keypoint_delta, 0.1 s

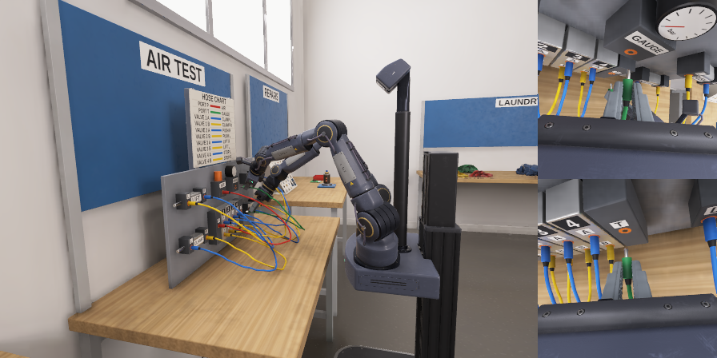R -90 357 1518, -60 80 -4, 28 26 93, 12. L -109 228 1456, -41 65 64, 22 -61 76, 12. Base. Camera 511, 0 14 99, 100 3 0

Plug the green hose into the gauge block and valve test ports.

R497502500504502512497496490 L497501501497507492503492510 B500500500
